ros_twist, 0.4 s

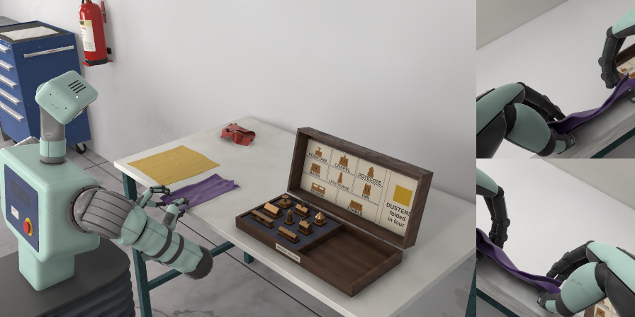R 486 38 8, 90 33 -27, 29 -1 96, 19, tips 13 24 104, 18 55 105, 3 57 105. L 488 134 7, 89 -35 -28, -30 0 -95, 16, tips 13 -24 105, 18 -52 106, 3 -52 106. Base. Camera -404 -1290 953, 59 68 -43, 75 -66 -3

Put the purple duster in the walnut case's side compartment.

right_twist: {linear: {x: -0.004, y: 0.000, z: 0.001}, angular: {x: 0.00, y: 0.00, z: 0.00}}
right_gripper: {position: 0.008}
right_thumb: {thumb_x: 0.001, thumb_y: 0.012, thumb_z: 0.000}
right_index: {index_x: 0.000, index_y: -0.015, index_z: 0.000}
right_middle: {middle_x: 0.000, middle_y: -0.009, middle_z: 0.000}
left_twist: {linear: {x: -0.006, y: -0.001, z: 0.001}, angular: {x: 0.00, y: 0.00, z: 0.00}}
left_gripper: {position: 0.002}
left_thumb: {thumb_x: 0.000, thumb_y: -0.017, thumb_z: -0.002}
left_index: {index_x: 0.000, index_y: 0.026, index_z: -0.002}
left_middle: {middle_x: 0.000, middle_y: 0.021, middle_z: -0.002}
cmd_vel: {linear: {x: 0.000, y: 0.000}, angular: {z: 0.000}}
